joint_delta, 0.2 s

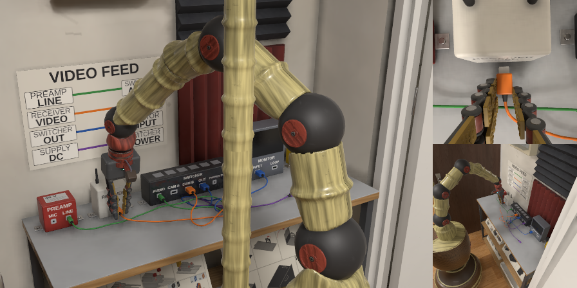R joints -37 15 33 82 -7 38 22, 568 382 828, 22 7 -97, 34 -94 1, 19. Torso joints 64. Camera -718 362 1498, 92 -18 -36, -19 -98 0

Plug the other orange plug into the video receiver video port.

R499506498493498505506481
